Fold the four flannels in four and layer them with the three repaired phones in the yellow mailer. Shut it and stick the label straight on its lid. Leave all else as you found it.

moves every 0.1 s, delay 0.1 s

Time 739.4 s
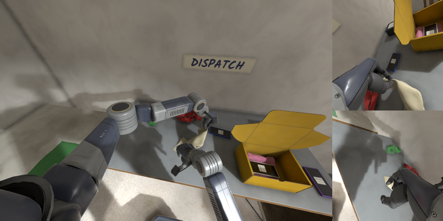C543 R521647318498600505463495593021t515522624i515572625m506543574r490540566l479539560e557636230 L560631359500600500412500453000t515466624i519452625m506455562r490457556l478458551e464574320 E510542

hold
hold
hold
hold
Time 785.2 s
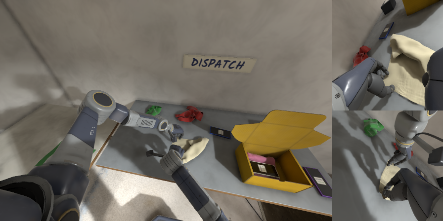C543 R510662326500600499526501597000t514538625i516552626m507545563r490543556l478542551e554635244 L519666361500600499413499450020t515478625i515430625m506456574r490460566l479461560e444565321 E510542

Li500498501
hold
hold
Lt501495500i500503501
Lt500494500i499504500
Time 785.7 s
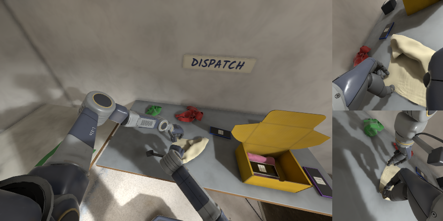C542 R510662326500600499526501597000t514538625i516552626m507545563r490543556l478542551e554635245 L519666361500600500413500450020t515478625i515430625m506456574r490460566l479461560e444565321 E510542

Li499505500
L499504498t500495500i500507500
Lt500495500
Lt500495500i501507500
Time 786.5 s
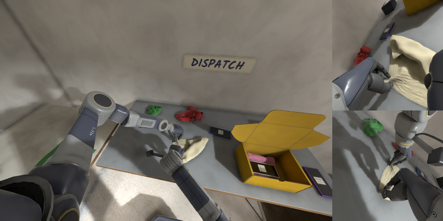C542 R510662326500600499526501597000t514538625i516552626m507545563r490543556l478542551e554635245 L519666361500600500414500450002t515466625i516442626m506456574r490460566l479461560e444565321 E510542

Lt500494499i501507499
Lt500494500i501509498
Lt500494500
Lt500495500
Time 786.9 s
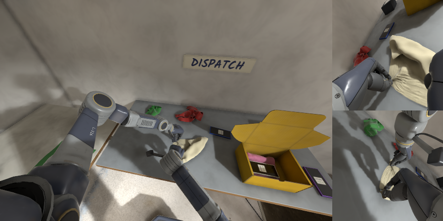C542 R510662326500600499526501597000t514538625i516552626m507545563r490543556l478542551e554635245 L519666361500600500414500450000t515461625i517449626m506456574r490460566l479461560e444565321 E510542

Lt500494500
Lt500494499
Lt501494497i501505498
Lt501488496i502511496m501500497r500500498l500499498
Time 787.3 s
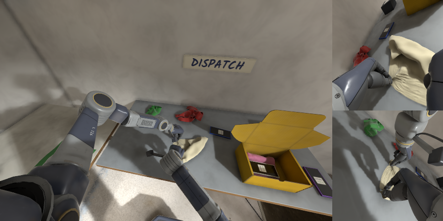C542 R510662326500600499526501597000t514538625i516552626m507545563r490543556l478542551e554635245 L519666361499600499414499450000t515458626i517449626m506456574r490460566l479461560e444565322 E510542

Lt501486495i502514495r500500497l501500497
Lm500500497l501499497
Lm500500497r500500497l501499497
Lm500500497r500500497
Lm500500497l500500498
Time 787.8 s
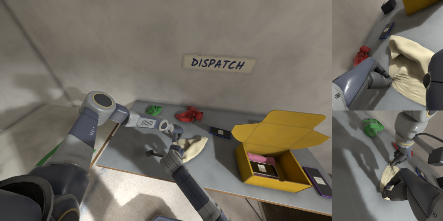C542 R510662326500600499526501597000t514538625i516552626m507545563r490543556l478542551e554635245 L519666361499600499414499450000t514458625i517449625m506456571r490460562l479460556e444565321 E510542

Lm500500497r500500497l500500498
Lm500500497l500500498
Lm500500497r500499497l500499498
Lm500500497l500499498
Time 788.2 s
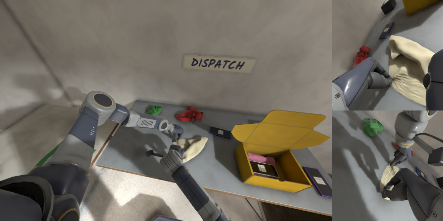C542 R510662326500600499526501597000t514538625i516552626m507545563r490543556l478542551e554635245 L519666361499600499414499450000t514458625i517449625m506456566r490460558l479460553e444565321 E510542

L499503499m500500497
L499501499m500499498r499499499l500499498
L499499499
L499497499
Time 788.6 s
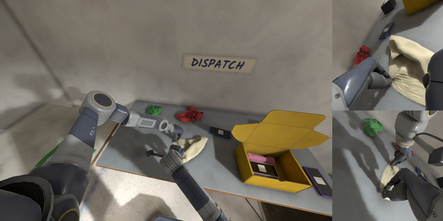C542 R510662326500600499526501597000t514538625i516552626m507545563r490543556l478542551e554635245 L519666361499600499413499450000t514458625i517449625m506455563r490459557l478459551e444565321 E510542

L500494499r500499499
L500492499
L500492499r500499499
L500493499
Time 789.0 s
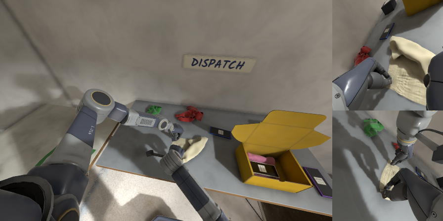C543 R510662326500600499526501597000t514538625i516552626m507545563r490543556l478542551e554635244 L519664361499600499413499450000t513458625i517449625m506455563r490458556l478458551e444563321 E510542

L501494499
Lt502496498i500502499m500501504r500501503l501501503
Lm500501506r500502506l501502505
L500499498t502495498i501504499m500501507r500502506l501502506
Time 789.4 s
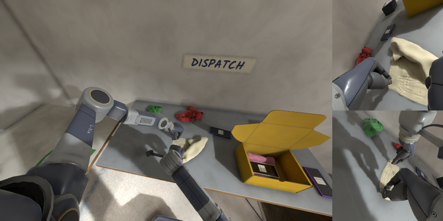C543 R510662326500600499526501597000t514538625i516552626m507545563r490543556l478542551e554635244 L519662361499600499413499450000t513459625i517449626m506456565r490458557l478459552e443561321 E510542

Lt502493498i501506498m500500504l500501503
Lt501494498i501505498m500500501r500500501
L501500499500503500500t501500499i500499500m500500501r500500501l500500501
L501500500500507500500t501511500i499488501m500500503r500500502l500500502
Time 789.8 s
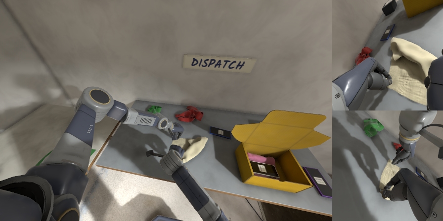C543 R510662326500600499526501597000t514538625i516552626m507545563r490543556l478542551e554635244 L519662361499600499413499452000t514459625i517448626m506456570r490459562l478460556e442563321 E510542

L501500500500511500500t501518500i498481500m500500504r500501503
L501500500500513500500t501517500r500500502l500500502
L501500500500514500500r500500502
L502500500500515499500
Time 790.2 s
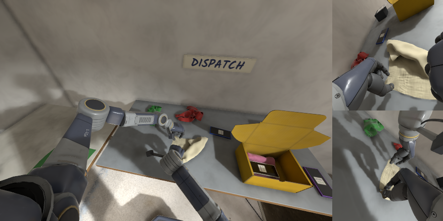C543 R510662326500600499526501597000t514538625i516552626m507545563r490543556l478542551e554635244 L519663361499600499406499466016t515475624i515431626m506456574r490460565l478461558e438571320 E510542

L502501501501514499500l501500501
L502501501501514500500e509514499
L503500500500514500500
L503500500500514500500
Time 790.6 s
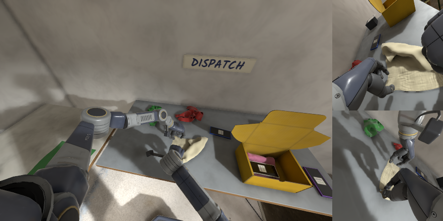C543 R510662326500600499526501597000t514538625i516552626m507545563r490543556l478542551e554635244 L520663362500600500401500487020t515478624i515429626m506456574r490460566l479461559e439579318 E510542

L502500500500512500500
L501499500500509500500
hold
hold
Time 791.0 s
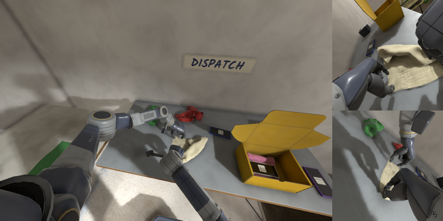C543 R510662326500600499526501597000t514538625i516552626m507545563r490543556l478542551e554635244 L521663363500600500400500503020t515478624i515429626m506456574r490460566l479461560e443583318 E510542

hold
L501501499501501500500
L501503499501503500500
L501504499500503500500
L501505499500503500500
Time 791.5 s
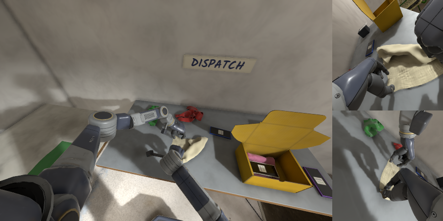C543 R510662326500600499526501597000t514538625i516552626m507545563r490543556l478542551e554635244 L521665363500600500400500506020t515478624i515429626m506456574r490460566l479461560e445584318 E510542

L500505499500503500500
L500504499500503500500
L501503499500503500500
L501503499500502500500
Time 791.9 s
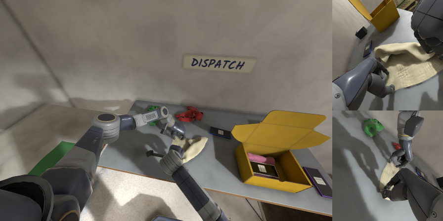C543 R510662326500600499526501597000t514538625i516552626m507545563r490543556l478542551e554635244 L521667363500600500401500510020t515478624i515430625m506456574r490460566l479461560e447586317 E510542

L500503499
L499503499500501501500t500499500
hold
hold
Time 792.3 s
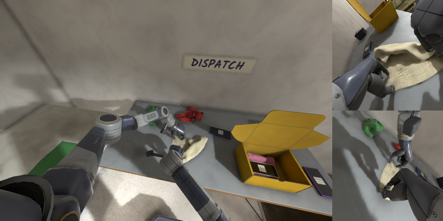C542 R510662326500600499526501597000t514538625i516552626m507545563r490543556l478542551e554635245 L521667363500600500401500512019t515478624i515430625m506456574r490460566l479461560e448586318 E510542

Lt500496500i500503500
Lt500495500i500504500
hold
Lt500496500i500505500
Lt500496500i500505500
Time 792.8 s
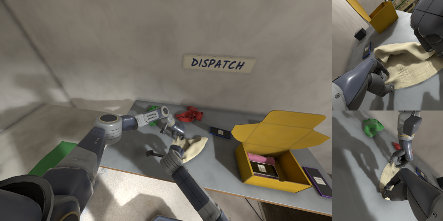C542 R510662326500600499526501597000t514538625i516552626m507545563r490543556l478542551e554635245 L522667363500600500401500512014t515473624i515432625m506456574r490460566l479461560e448586317 E510542

Lt500496500i501505500
Lt500496500i501506500
Lt500496500i501506500
Lt500496500i501506500
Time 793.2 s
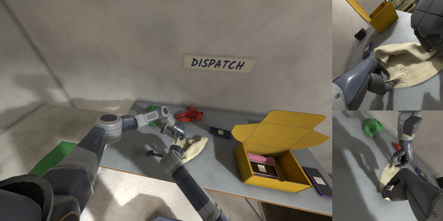C542 R510662326500600499526501597000t514538625i516552626m507545563r490543556l478542551e554635245 L522667363500600500401500512009t515470624i515435626m506456574r490460566l479461560e448586317 E510542

Lt500496500i501507500
L498504499t500496500i501507500
Lt500496500i501507500
Lt500496500i501508499
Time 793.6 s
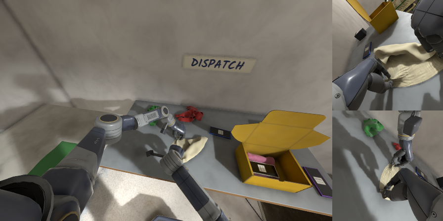C542 R510662326500600499526501597000t514538625i516552626m507545563r490543556l478542551e554635245 L522666363501600500401501512001t516465624i516442627m506456574r490460566l479461560e448586318 E510542

Lt499495500i500503499
Lt499495500
Lt500494500
Lt500493499
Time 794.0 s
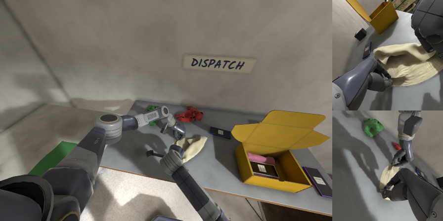C542 R510662326500600499526501597000t514538625i516552626m507545563r490543556l478542551e554635245 L522667363500600500401500512000t515461625i516443626m506456574r490460566l479461560e448586318 E510542

hold
Lt500494498i501508498
Lt501490496i502513496m500500497r500500497l500500498
Lt501488495i502515495
Lm500500497r500500497l501500497
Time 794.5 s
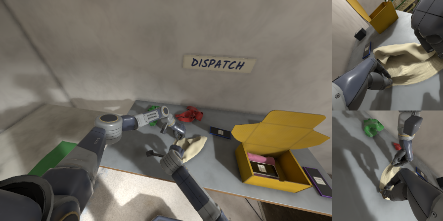C542 R510662326500600499526501597000t514538625i516552626m507545563r490543556l478542551e554635245 L522667363500600500401500512000t514460625i516444626m506456572r490460565l479461559e448586318 E510542

Lm500500497r500500497
Lt502488496m500500497r500500497l501499498
Li502511496m500500497r500500497l500500498
Lm500500497r500500497l500500498
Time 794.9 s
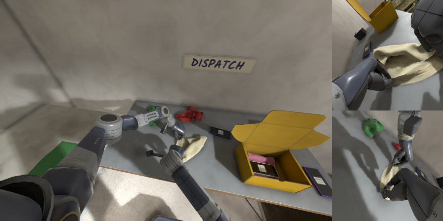C542 R510662326500600499526501597000t514538625i516552626m507545563r490543556l478542551e554635245 L522667363500600500401500512000t514460624i516446626m506456568r490460561l479460555e448586318 E510542

Lm500500497l500500498
Lm500500497r500499497l500499498
Lm500500497l500499498
R500499499 L499503499l500499498
R500496498 L499499499m500499498r500499499
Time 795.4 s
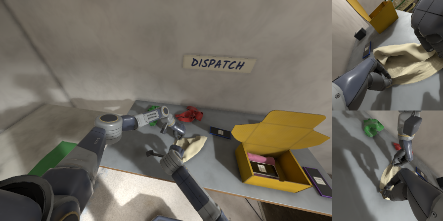C542 R510662326500600499526501597000t514538625i516552626m507545563r490543556l478542551e554635245 L522667363500600500401500512000t514460625i516446626m506456564r490459557l479459552e448586318 E510542

R500492498 L499494500500499500500l500499499
R500488497500499500500 L499487502500498500500r499499499e496490503
R500484496 L499480503r499499499e495486503
R500480495501499500500e502498507 L498476503501498500500r499499499e493485504
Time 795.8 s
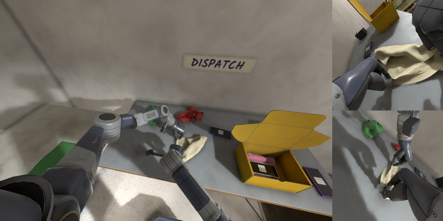C543 R510658325500600499525501597000t514538625i516552626m507545563r490543556l478542551e553634245 L521663364500600500401500511000t514459625i516446626m506455563r490458556l478458551e446582318 E510542

R499477495 L498474502500498500500r500499499
R499474495502498499500 L497472502500497500500
R498472495504498499500 L496470502500496500500
R498471495505498499500 L495470501500496500500
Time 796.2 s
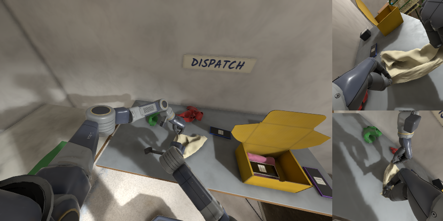C543 R510647323500600502523498597000t514538625i516552626m507545563r490543556l478542551e553634248 L520651365500600500400500507000t514459625i516446626m506455563r490457556l478458551e441575319 E510542

R497470496505498499500 L494471501500497500500e490481501
R497470496505498499500 L493472501500497500500e491481501
R497470496505498499500 L492472502500496500500e490482500
R496470496505498499500 L492472502500496500500e490483499
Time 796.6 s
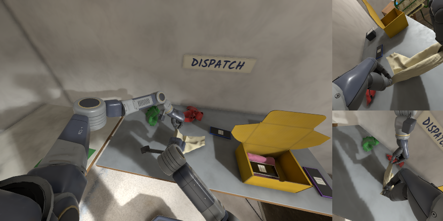C543 R509636322501600509521491597000t514538625i516552626m507545563r490543556l478542551e552633251 L518640366500600500400500502000t515459624i516446626m506455563r490457556l478458551e437569320 E510542

R496470497505498498500 L492471501500497500500e490483498
R496470498505498498500 L491471501500497500500e489484497
R495471498505498499500e492493516 L490472500501496499500e488484496
R495472497505499499500e491494518 L489473500502496499500
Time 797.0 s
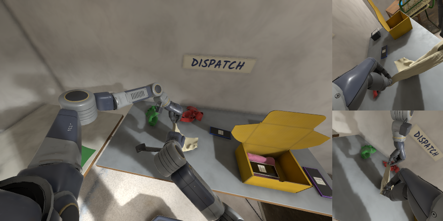C543 R507623322503598517517483597000t514538625i516552626m507545563r490543556l478542551e550631257 L514628367500600500400500497000t515459624i516446626m506455563r490457556l478458551e432561319 E510542

R494472498505499499500 L488473500503497500500
R493472499506499499500 L488472501503497500500
R493473498506499498500 L487473501503496499500
R492473498506499498500 L487473500503496499500e487483492
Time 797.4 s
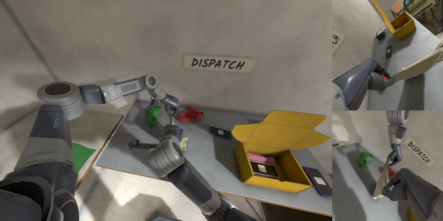C543 R504610322504597525515474595000t514538625i516552626m507545563r490543556l478542551e545626265 L508616368501600504400501492000t515459624i516446626m506455563r490457556l478458551e425553316 E510542

R491473499506499499500 L486474500503497499500e487483491
R491475499506499499500e487490510 L485476500503497500500
R490478499506499499500e483492504 L485477500503497500500
R490481499505500499500e482494500 L487480500503498499500
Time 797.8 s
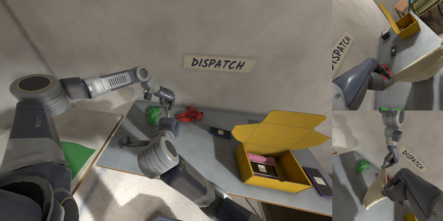C543 R500599322506594534513465593000t514538625i517552626m507545563r490543556l478542551e540622271 L502605369502600509401503486000t515459624i516446626m506455563r490457556l478458551e419545311 E510542

R491483499504500499500e483495499 L488483500503498499500
R493487499503500499500e487497498 L490488500
R495491499503500500500e491498498 L494491499501499500500e494503497
R498495499 L498495499
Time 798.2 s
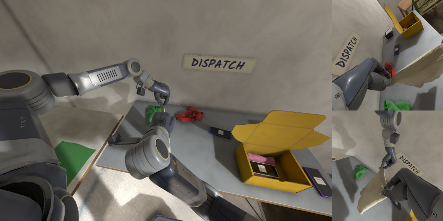C543 R496591323507591540512459590000t514538625i517552626m507545563r490543556l478542551e532619270 L496597369502599513402505483000t515459625i516446626m506455563r490457556l478458551e413542307 E510542

L500499499
hold
hold
hold
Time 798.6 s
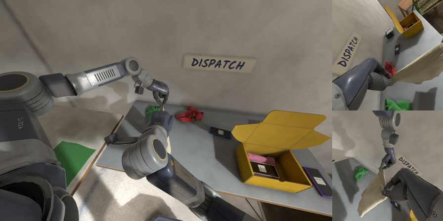C543 R495590323507591541512458590000t514538625i517552626m507545563r490543556l478542551e532619270 L495596369502599513402505483000t515459625i516446626m506455563r490457556l478458551e413542307 E510542

hold
hold
R502499498
hold
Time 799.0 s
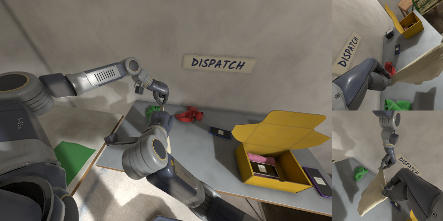C543 R495590323507591541512458590000t514538625i517552626m507545563r490543556l478542551e532619270 L495596369502599513402505483000t515459625i516446626m506455563r490457556l478458551e413542307 E510542

hold
R501500498
hold
hold
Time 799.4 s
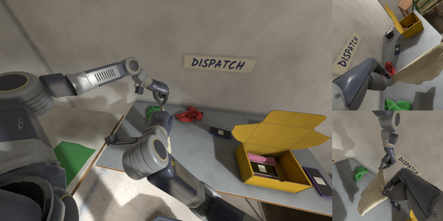C543 R496590323507591541512458590000t514538625i517552626m507545563r490543556l478542551e532619270 L495596369502599513402505483000t515459625i516446626m506455563r490457556l478458551e413542307 E510542

hold
hold
hold
hold
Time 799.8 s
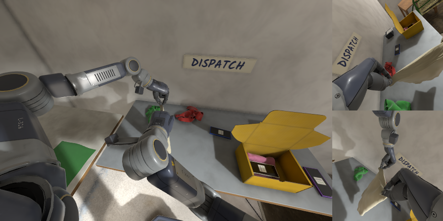C543 R496590323507591541512458590000t514538625i517552626m507545563r490543556l478542551e532619270 L495596369502599513402505483000t515459625i516446626m506455563r490457556l478458551e413542307 E510542

hold
hold
hold
hold
